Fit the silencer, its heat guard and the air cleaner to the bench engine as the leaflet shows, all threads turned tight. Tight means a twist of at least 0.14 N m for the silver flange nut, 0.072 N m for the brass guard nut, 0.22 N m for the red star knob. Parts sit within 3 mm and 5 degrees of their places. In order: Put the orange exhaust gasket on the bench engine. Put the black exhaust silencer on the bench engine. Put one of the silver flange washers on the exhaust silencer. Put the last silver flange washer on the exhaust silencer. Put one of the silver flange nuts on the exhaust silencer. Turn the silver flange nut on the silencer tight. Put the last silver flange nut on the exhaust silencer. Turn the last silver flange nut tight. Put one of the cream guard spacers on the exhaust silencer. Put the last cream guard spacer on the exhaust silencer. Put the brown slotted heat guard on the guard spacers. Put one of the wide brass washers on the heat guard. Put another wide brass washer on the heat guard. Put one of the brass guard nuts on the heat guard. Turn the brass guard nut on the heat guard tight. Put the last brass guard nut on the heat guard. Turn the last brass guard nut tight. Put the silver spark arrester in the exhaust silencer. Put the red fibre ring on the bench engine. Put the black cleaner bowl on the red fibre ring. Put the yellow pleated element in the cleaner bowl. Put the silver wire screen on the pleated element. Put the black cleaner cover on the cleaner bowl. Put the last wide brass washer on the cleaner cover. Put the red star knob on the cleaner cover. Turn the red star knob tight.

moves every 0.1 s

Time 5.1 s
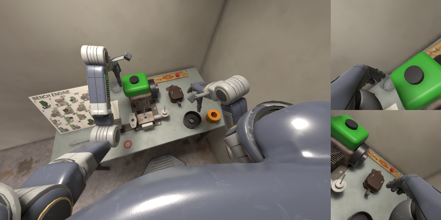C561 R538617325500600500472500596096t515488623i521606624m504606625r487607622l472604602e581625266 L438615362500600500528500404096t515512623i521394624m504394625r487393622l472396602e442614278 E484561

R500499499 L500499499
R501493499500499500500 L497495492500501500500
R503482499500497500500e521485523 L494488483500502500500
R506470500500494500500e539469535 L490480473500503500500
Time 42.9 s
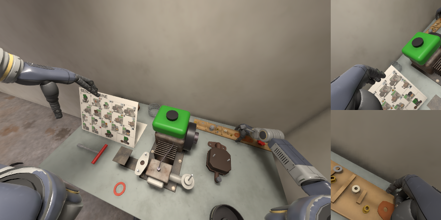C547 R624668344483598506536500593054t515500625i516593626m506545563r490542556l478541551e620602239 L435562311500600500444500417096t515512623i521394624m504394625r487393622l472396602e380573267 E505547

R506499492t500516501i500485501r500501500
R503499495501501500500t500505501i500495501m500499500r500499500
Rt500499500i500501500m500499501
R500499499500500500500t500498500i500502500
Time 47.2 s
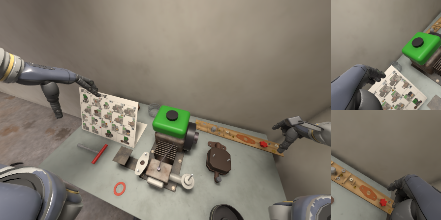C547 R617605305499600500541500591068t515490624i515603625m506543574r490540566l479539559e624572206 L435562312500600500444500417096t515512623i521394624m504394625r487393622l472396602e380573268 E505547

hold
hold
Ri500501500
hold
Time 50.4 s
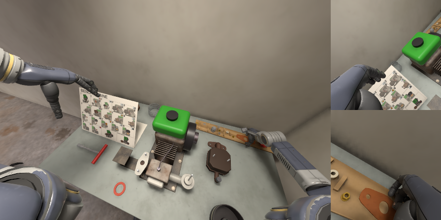C547 R636670337500600500548500588034t516513610i515580610m506544574r490540566l478539559e620601237 L435562311500600500444500417096t515512623i521394624m504394625r487393622l472396602e380573267 E505547

R500502499t501503497i501497497m500500499r500500501
R500502499t501511497i501490497m500500501
R500503500t500502500i500499499m500499500r500501500
Rt500504498i500496498m500500497r500500497l501500498
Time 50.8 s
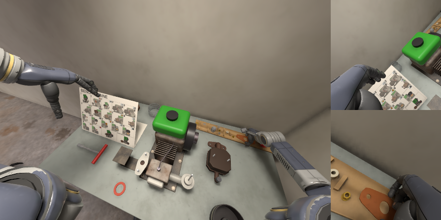C547 R636670337500600500548500588028t516517608i516576608m506543574r490540566l478539559e620602237 L435562311500600500444500417096t515512623i521394624m504394625r487393622l472396602e380573268 E505547

R500501499
Rm500500497r500500497l501500497
Rt501505499i501495499m500500497r500500497
Rt500504499i501494499m500500497r500500497l500500498
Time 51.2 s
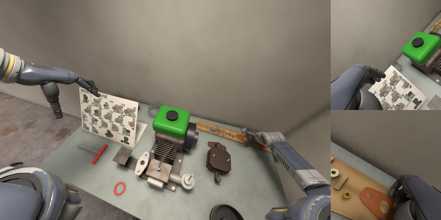C547 R636670337500600500548500588028t516517607i516577608m506543570r490540562l479539556e620602237 L435562311500600500444500417096t515512623i521394624m504394625r487393622l472396602e380573268 E505547

Rm500500497r500500497l500500498
Rm500500497r500500497l500501498
hold
R500499499
R500494499m500501498r500501499l500501498
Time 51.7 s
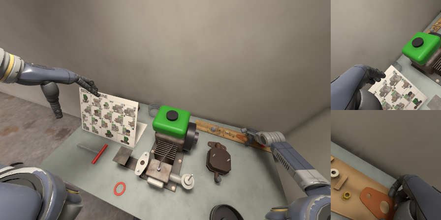C547 R636670337500600500548500588028t516517607i516577608m506543566r490540559l479540554e620602237 L435562311500600500444500417096t515512623i521394624m504394625r487393622l472396602e380573268 E505547

R500487498
R496479494500498500500e506489492
R490475489500495500500r499501499e507487486
R480473484500493500500e505488481
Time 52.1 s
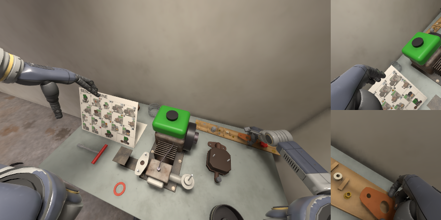C547 R633661334500600500543500590029t516517607i516577608m506544565r490541558l478541552e622598233 L435562311500600500444500417096t515512623i521394624m504394625r487393622l472396602e380573267 E505547

R471472481500491501500e504489478
R464474481500489501500e502491479
R460477481500488500500e501491481
R457480481500487500500e501490484
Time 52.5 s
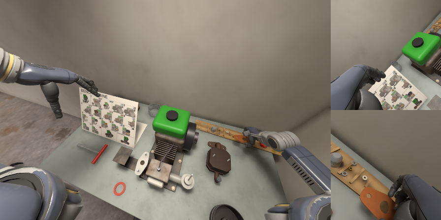C547 R617650326500600501528499596029t516517607i516577608m506544565r490541558l478541552e623594224 L435562311500600500444500417096t515512623i521394624m504394625r487393622l472396602e380573268 E505547

R455482481500487501500e501491487
R454484482500486501500
R453486483500485500500
R453487484499484500500
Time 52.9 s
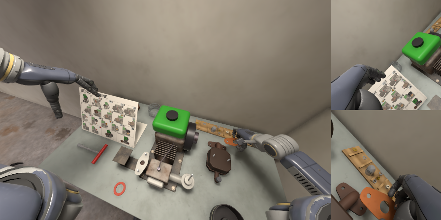C547 R598644319500600501509499600029t516517607i516577608m506544565r490541558l478541552e623591218 L435562311500600500444500417096t515512623i521394624m504394625r487393622l472396602e380573268 E505547

R453488484499484501500
R452489484500484501500e503494504
R452491484500484500500e504495508
R452491485500484501500e504498513
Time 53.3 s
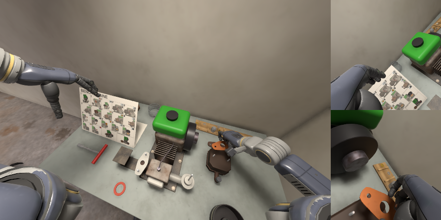C547 R575639311500600500481500598029t516517607i516577608m506544565r490541558l478541552e624589220 L435562311500600500444500417096t515512623i521394624m504394625r487393622l472396602e380573268 E505547

R452492485500483501500e504500518
R452492485500483500500
R451492486500483500500
R451493486500483501500
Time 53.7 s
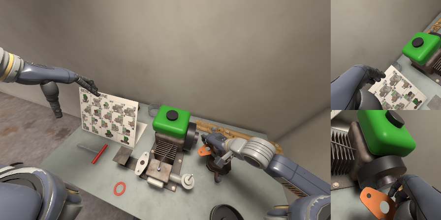C547 R553635305500600500456500590029t516517607i516577608m506544565r490541558l478541552e626590230 L435562311500600500444500417096t515512623i521394624m504394625r487393622l472396602e380573268 E505547

R451494486500483501500
R451495487500484501500
R451495487500484501500
R451496487500484501500e483509554
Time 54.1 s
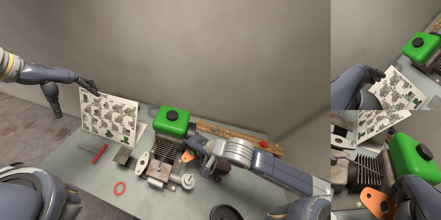C547 R531633299499600500435499576029t516517607i516577608m506544565r490541558l478541552e623595250 L435562311500600500444500417096t515512623i521394624m504394625r487393622l472396602e380573268 E505547

R450496488500484500500e477509557
R450497489500485500500e469511556
R450498488500485501500e464510551
R450498489500486501500e460508548
